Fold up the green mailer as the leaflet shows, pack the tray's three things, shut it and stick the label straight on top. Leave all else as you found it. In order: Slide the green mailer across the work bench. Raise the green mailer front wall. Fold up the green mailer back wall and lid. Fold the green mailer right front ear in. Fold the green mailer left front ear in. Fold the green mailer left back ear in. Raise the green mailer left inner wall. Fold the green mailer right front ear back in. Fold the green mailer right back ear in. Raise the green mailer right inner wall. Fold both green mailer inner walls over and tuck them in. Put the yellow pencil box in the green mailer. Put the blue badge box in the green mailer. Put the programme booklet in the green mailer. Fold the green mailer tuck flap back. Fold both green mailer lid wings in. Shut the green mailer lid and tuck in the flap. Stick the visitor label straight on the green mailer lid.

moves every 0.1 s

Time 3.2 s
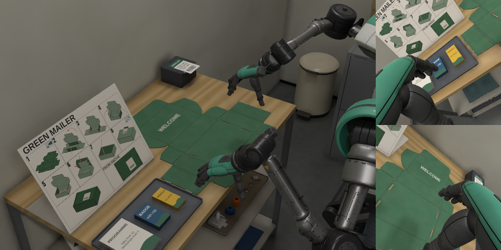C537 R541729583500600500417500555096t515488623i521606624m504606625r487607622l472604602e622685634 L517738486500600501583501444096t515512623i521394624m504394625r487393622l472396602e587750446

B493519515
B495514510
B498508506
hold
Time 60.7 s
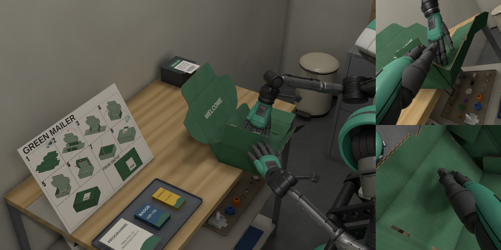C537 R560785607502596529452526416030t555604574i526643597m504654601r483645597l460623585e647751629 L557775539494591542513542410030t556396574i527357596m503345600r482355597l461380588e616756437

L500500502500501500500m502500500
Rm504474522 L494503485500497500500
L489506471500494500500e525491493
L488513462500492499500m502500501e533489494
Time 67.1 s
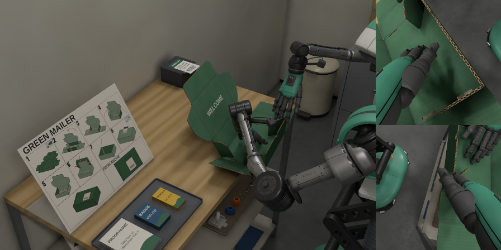C537 R597769629537592512435535432026t555604574i531639602m501649607r482645597l460623585e675731647 L545784575492595471457471415031t556396574i527357596m500344597r482355597l461380589e553744490

R477500475i497503496m503507492 Lm501505508
R484503478i496504495m503506492r500501499 Lm502506508
R490503483i493506494m503506493r500501498 Lm502506509
R495502494i492509491m503504494 Lm503506508
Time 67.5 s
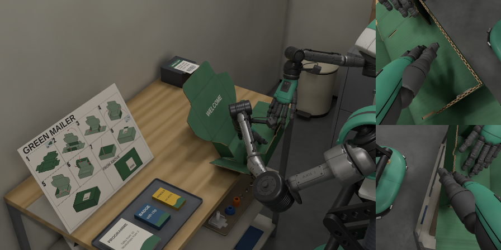C537 R592770620537592512435534432029t555604574i531638602m504657598r482645597l460623585e668735646 L545784575492595471457471415031t556396574i527357596m499343597r483355597l460380588e553744490

R499500504i494509490m502502497 Lm504506509
R505498517i494508491r500501498 Lm504508510
R512497528i493508491m501499501 Lm505509512
R518499532500503500500i492505493m501498503 Lm506510513
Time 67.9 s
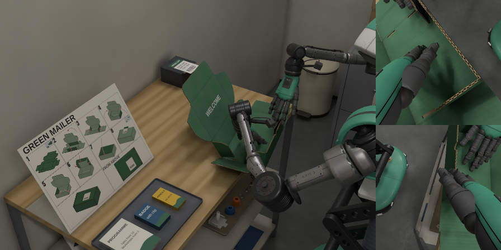C537 R595769628537592512435534432033t555604574i531647593m505657596r483643600l460623585e671733647 L545784575492596472457471414032t556396574i527357596m498342596r483355597l460380588e553744490

R520503532500505500500i491503496r500502497 Lm506511513
R512507534501510498500i491500499m501498503 Lm507512514
R499510537502517497500i492501498m501499502 Lm508511513
R486508538503523497500i490500499m501498503 Lm510513514
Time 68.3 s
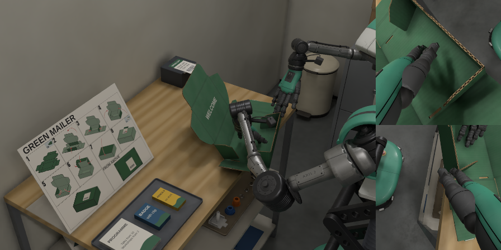C537 R599772641541591507427537443033t555604574i529646592m506656599r483642601l460623585e677730648 L545784576492596472458471414030t556396574i527357596m496345599r483355598l460379588e553744490

R479503535503526496500i490501498m499498503 Lm511512513
R474499532502524497500i492501499 Lm513511512
R472499529502519498500i504497505 Lm513512512
R467499527502513498500i506496506m499500499 Lm513511511
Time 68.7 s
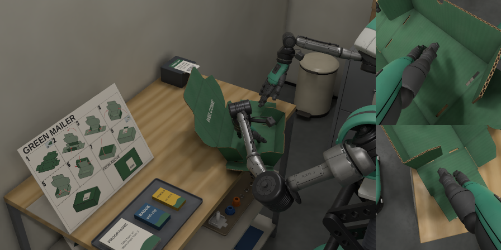C537 R588772654545589496415541468032t555604574i522646593m505654602r483642601l460623585e668731647 L545784576492596473458472414030t556396574i527357596m499346601r483355598l460379588e553744490

R461500525502508499500i506496505m500501498 Lm513512511
R458500522i503498502m500500499 Lm514510509
R459500518m500499501 Lm514511509
R470500501 Lm515509507
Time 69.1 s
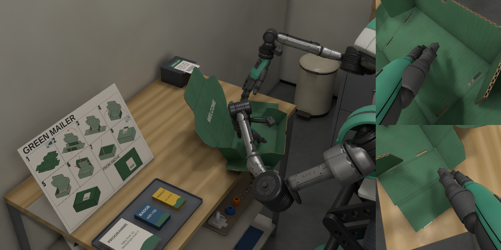C537 R571772661546589494414542472030t555604574i526643597m504654601r483642601l460623585e648729644 L545784576492596472458472414031t556396574i527357596m504344599r483355598l460379588e553744490

R486501481 Lm514509507
R503501472e514507502 Lm511510508
R514500473e524507505 Lm508510509
R519497475 Lr499500500l500501501
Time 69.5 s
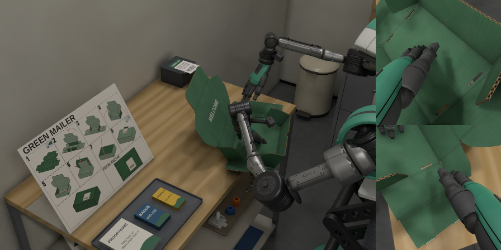C537 R572772652545589495414542472030t555604574i527643597m504653602r483642601l460623585e650731644 L545784576492595471458471414031t556396574i527357596m509344596r483355597l460379588e553744490

R519496475 Lm507511511l500498497
R516493474 Lm506512512
R512492473 Lm506512513
R508493471 Lm505512513r498500500
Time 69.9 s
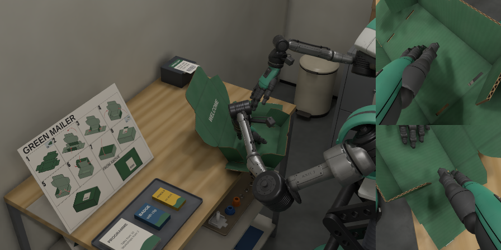C537 R579769641545589495413542473030t555604574i527643597m504653602r483642601l460623585e659733646 L545784576492595471458471414031t556396574i527357596m509344596r483355597l461380588e553744490

R504495470 Lm504513514
R498497470 Lm504513514
R493498470 Lm503513515
R487502472 Lm503514515r500500501
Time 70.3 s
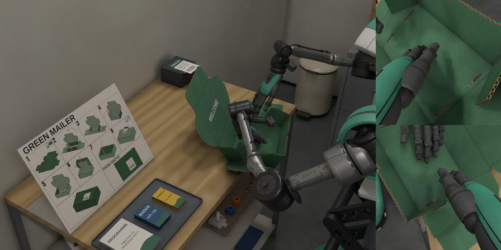C537 R579768628545589495413542473030t555604574i527643597m504653602r483642601l460623585e658735644 L545784576492595471458471414031t556396574i527357596m508344598r481355597l461379588e553744490

R481505476 Lm502514515r501500500
R483505484 Lm501514515
R490503491 Lm501514515
R500500501 Lm500515516
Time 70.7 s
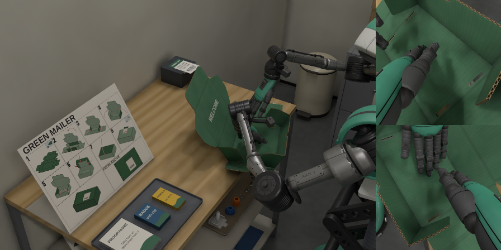C537 R573769620545589495414542472030t555604574i527643597m504653602r483642601l460623585e652737642 L545784576492596472457471414031t556396574i527357596m507344599r482357600l461379588e553744490

R509497509 Lm500516517
R516496518 Lm500517517
R518496527 Lm500515515r500497496
R517499533499500500500 Lr500497496
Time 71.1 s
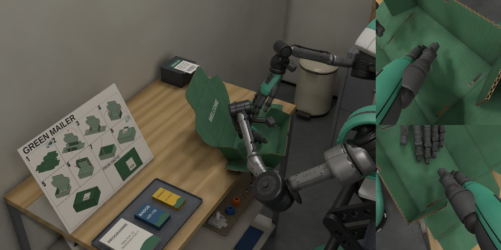C537 R579767629545589495413542472030t555604574i527643597m504653602r483642601l460623585e658735644 L545784576492596472457472414030t556396574i527357596m505345601r482357601l461379588e553744490

R516503536499499501500
R523509534499497504500
R532514531498496507500
R528512521498496506500 Lm500515515r500498497
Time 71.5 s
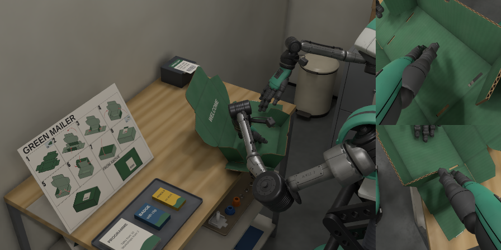C537 R590772642539592494412535468030t555604574i527643597m504653602r483642601l460623585e671733647 L545784576492596472456472414030t556396574i527357596m505345600r483357601l461379588e553744490

R513505510 Lm500516515
hold
R498501500 Lm501516515
Lm501518516
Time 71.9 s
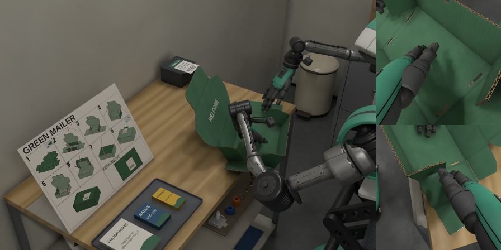C537 R591772643538593494412534467030t555604574i527643597m504653602r483642601l460623585e675732647 L545784576492596473456472415030t556396574i527357596m505345600r483358601l461379588e553744490

R495502511501493500500 Lr499497496l500501501
R490504526503482501500 Lr499497495l499498497
R486505535503476502500 Lm501518516
R485505537504475503500 Lr500497496
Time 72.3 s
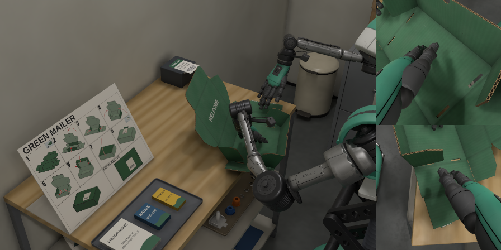C537 R587774655535593507422533446030t555604574i527643597m504653602r483642601l460623585e668732647 L545784576492596473456472415030t556396574i527357596m504346601r482357601l460380588e553744490

R485505536504475503500
R487506535504475502500
R490509527503480502500 Lm500518516
R493514517502488501500
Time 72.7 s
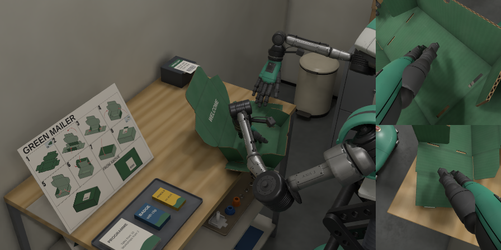C537 R582777668528594521441534426030t555604574i527643597m504653602r483642601l460623585e657731646 L545784576492596473456472415030t556396574i527357596m504346601r483358601l460379588e553744490

R496517510501494501500 Lm500518517
R499518507
R504514504
R509509501 Lm501519517
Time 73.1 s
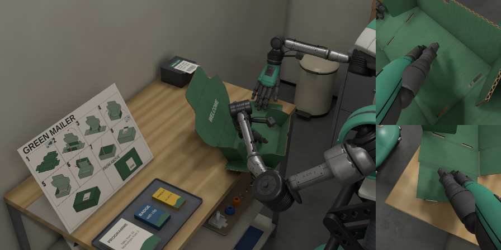C537 R583783670526594522443533425031t555604574i527643597m503656599r483643601l460623585e655732645 L545784576492596473456472415030t556396574i527357596m504346601r483358601l460379588e553744490

R513507498
R517506496
R519505495m504497504r500502497
R520504494m505496505r500502497 Lm501519517
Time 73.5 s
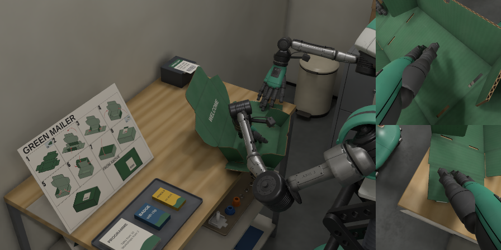C537 R588783669524595521442532425032t555604574i527643597m500657596r482644599l460623585e663733646 L545784576492596473456472414030t556396574i527357596m504346601r483358601l460379588e553744490

R520504493m505496506r501502496
R519504493m506495507
R518504492m507494508r502502496 Lm501520517
R518503491m507493509r502502496
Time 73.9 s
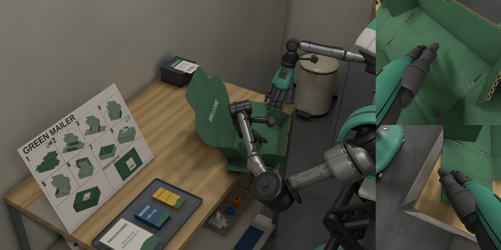C537 R596783666524595521442532425032t555604574i527643597m502658596r482644599l460623585e671732647 L545784576492596473456472414030t556396574i527357596m504346602r483358601l460379588e553744490

R516503492m508492510r501502495
R511504495m507492510r501503495
R505500497m507491510r500503494
R500496497m507491510r499500501
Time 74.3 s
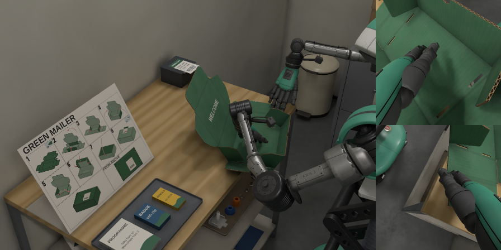C537 R599783664524595521442532425031t555604574i527643597m504656598r483647594l460623585e676732647 L546784576492596473456472414029t556396574i527357596m504347602r483358601l460379588e553744490

R498489497501502496500m506491510r499498503
R499483496501508496500m503492508
R501479496500515495500m499498502
R502479497500521494500m496504496
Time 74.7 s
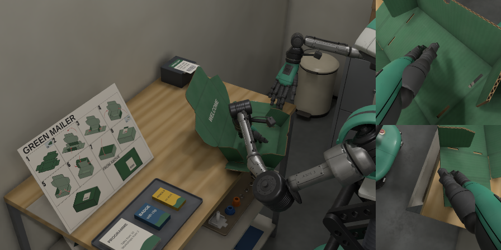C537 R599775662533593517433536435027t555604574i527643597m509647608r482645597l460623585e676730648 L546784576492596473456472414029t556396574i527357596m504347602r483358601l460379588e553744490

R502485498500517496500m495506493
R501494500500508498500m496505495 Lm501519517
hold
R499501500
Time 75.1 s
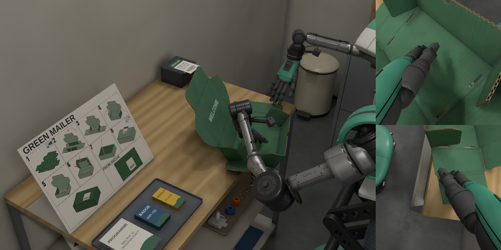C537 R600773662537592513427538443030t555604574i527643597m504654602r482645597l460623585e677729648 L546784576492596473456472414030t556396574i527357596m504347602r483358601l460379588e553744490

hold
hold
hold
R498501500
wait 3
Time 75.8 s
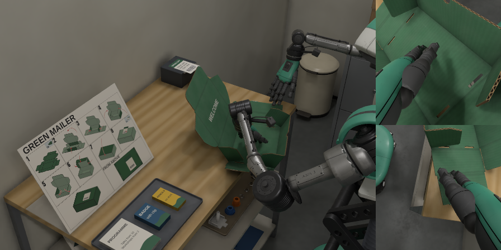C537 R600773662537592513427538443030t555604574i527643597m504653602r482645597l460623585e676729648 L545784576492596473456472415030t556396574i527357596m504346602r483358601l460379588e553744490

R477500506501506501500
R455501511502512501500
R444501512503514501500
R447503512503514501500
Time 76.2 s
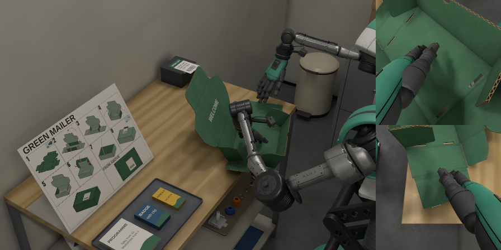C537 R586773665538592510420538454030t555604574i527643597m504653602r482645597l460623585e662731647 L545784576492596473456472414030t556396574i527357596m504347602r483358601l460379588e553744490

R457508511503510502500 L499509495
R469515509502506501500 L500507495
R483519507 L500505496m500520518
R494518504 L499504497
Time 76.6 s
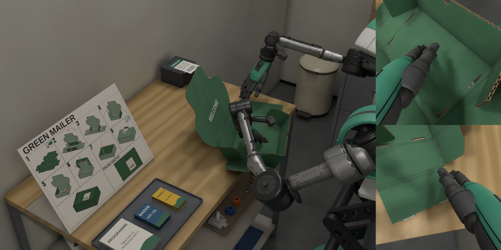C537 R572778668538592507415538464030t555604574i527643597m504653602r482645597l460623585e649731643 L546783576492596472456471415029t556396574i527357596m504347603r483358601l460379588e553744491

R503514501 L499504497
R509510499e514503503 Lm500518515
R515506498m501501499e520502505 Lm500518515l500498497
R520504497
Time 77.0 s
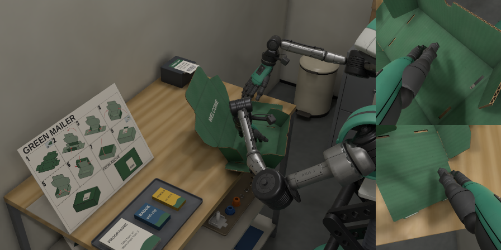C537 R575782668537593508414537464032t555604574i527643597m503657598r482645597l460623585e653733644 L546782577492595471456470415028t556396574i527357596m504349605r483358601l460379588e552744492

R522503497 Lm500516514
R522502497m502496504 Lm500516513
R521502498m502495505
R520501498m503494507 Lm496512510
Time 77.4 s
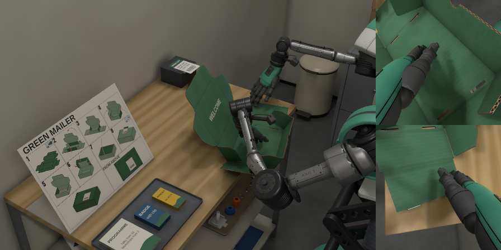C537 R583783667536593508414537464032t555604574i527643597m503658595r482645597l460623585e663733646 L546782576492595471455471415027t556396574i527357596m509351607r483358601l461379588e552743492

R519501498m502495506 Lm496511509
R518501498m502494507 Lm495512510
R518502497 Lm494511510
R518502496m503494508 Lm494510509
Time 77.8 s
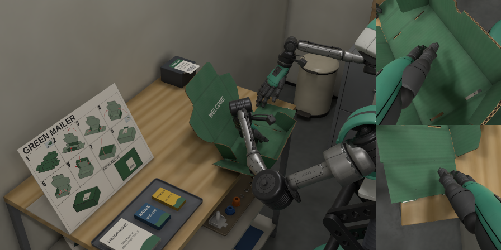C537 R590782666536593508414537464032t555604574i527643597m504657597r482645597l460623585e671733647 L546782576492595471455471416027t556396574i527357596m509351606r483358601l461379588e552743491

R518502496m503493508 Lm493509508
R515501496m503492509
R505500499m504492510 L498509496m492509508
R496497503m504492509 L498510496m491508507
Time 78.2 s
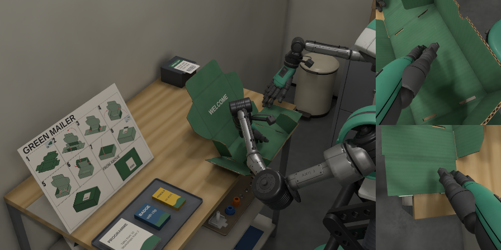C537 R596782665536593508414537464031t555604574i527643597m504655599r482645597l460623585e677732647 L546782576492595471455470416028t556396574i527357596m508350605r483358601l461379588e552743491

R489490504m504491509 L498512496m491507507
R486483504499501498500m502492508 L498513496m490507507
R480478503497507496500m500499501 L498513496m489507507
R477479502495513495500m498505495 Lm489508507
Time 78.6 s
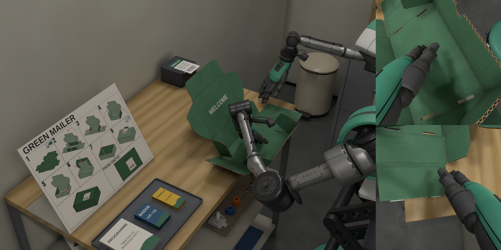C537 R592777666538592506414538465026t555604574i527643597m507646609r482645597l460623585e669731647 L546783575492596472455472415029t556396574i527357596m507347603r483358601l461379588e553744490

R483488501496510496500m497507494
Rm498505495 Lm489509508
hold
R499501502500500500500
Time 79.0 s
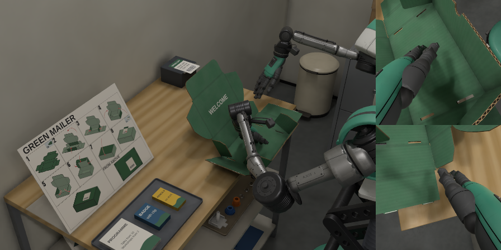C537 R587772665543590497413541473029t555604574i527643597m505652605r482645597l460623585e663731647 L546784575492596473454472415029t556396574i527357596m506347602r483358601l461379588e553744490

Lm489509509
Rm500499500 Lm489509509
R499501501m500503496
Lm488509508
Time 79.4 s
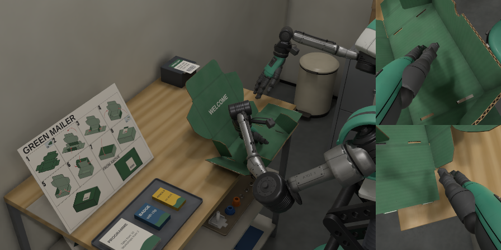C537 R586772665543590498413541473027t555604574i527643597m505648608r482645597l460623585e663731647 L546784575492596473454472415029t556396574i527357596m505347602r483358601l461379588e553744490

R490501503499502499500
R473501504498505498500 Lm488509508
R468500495497505498500
R477500480498503498500
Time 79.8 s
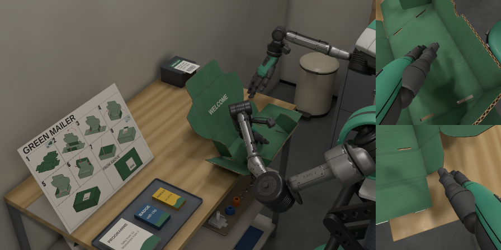C537 R579772665544589493412542477028t555604574i527643597m505650606r482645597l460623585e654730646 L546784575492596473454472416029t556396574i527357596m505347602r483358601l461379588e553744490

R493500472
R508501471500501500500
R516500474i500500501
R517498474
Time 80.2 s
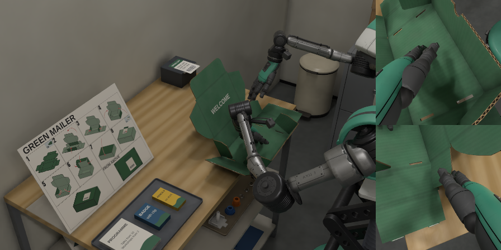C537 R580771653544589492412542478028t555604574i525644596m505650606r482645597l460623585e659733645 L546784575492596473454472416029t556396574i527357596m504347602r483358601l461379588e553744490

R514496474i502499501e520500503
R510494472i503499501
R506494471i503499501
R502495471i503501499
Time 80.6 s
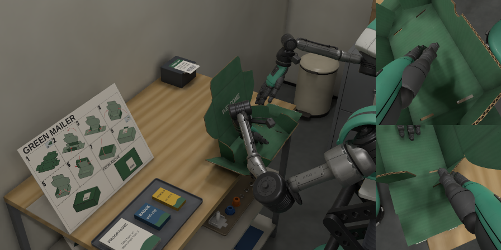C537 R586768640544589492412542478028t555604574i525643598m505650606r482645597l460623585e666733646 L546784575492596473454472416029t556396574i527357596m504347602r483358601l461379588e553744490

R497496471
R491499471i503501498
R485502473
R480505477i502501498
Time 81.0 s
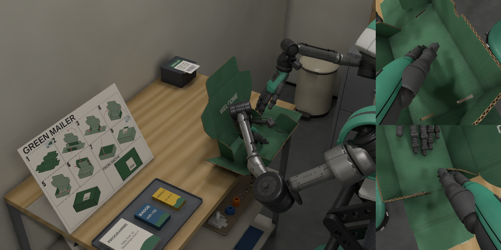C537 R583767628545589492412542478028t555604574i528643597m505650606r482645597l460623585e663736645 L546784575492596473454472416029t556396574i527357596m504347602r483358601l461379588e553744490

R481506484
R486505491i499501500m500504495
R496502500m500504494 Lm489508509
R506499507i498499501m500504494
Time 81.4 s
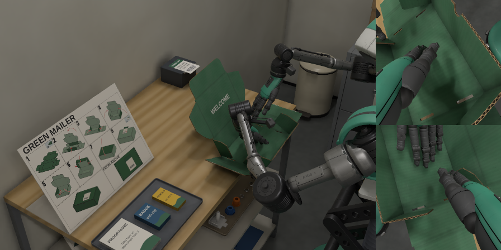C537 R578769623545589492412542478029t555604574i528645596m504650606r482645597l460623585e658737643 L546784575492596473454472416029t556396574i527357596m504347602r483358601l461379588e553744490

R514497516i499500500m500504493
R519496525m500504493 Lm490509509l500501501
R520498532i499500500m500504493 Ll499498497
R518503536499499501500i500499501m500500499 Lm491509509
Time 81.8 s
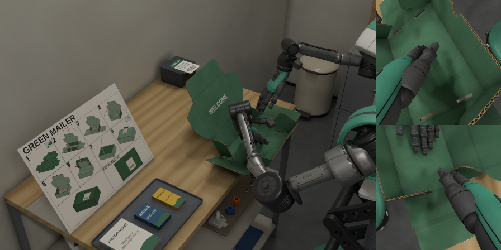C537 R586767632544589492412542478030t555604574i527644596m504652604r482645597l460623585e666735646 L546784575492596473454472415030t556396574i527357596m503346602r483358601l461381590e553744490

R521509535499497503500
R531514532499496506500m500499500 Lm491508508
R530513524499496507500m500504495 Lm491509508
R517507512
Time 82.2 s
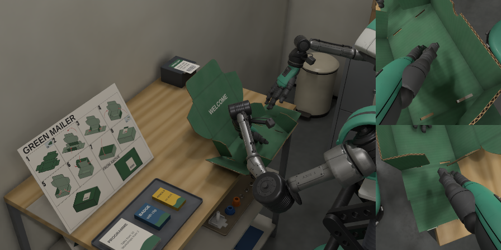C537 R597771644538592493410535473027t555604574i527643597m504649608r482645597l460623585e681731647 L546784575492596473454472415030t556396574i527357596m503346602r483358601l460379588e553744490

Lm492508507l500498497
hold
Rm500499500 Lm493509508
hold
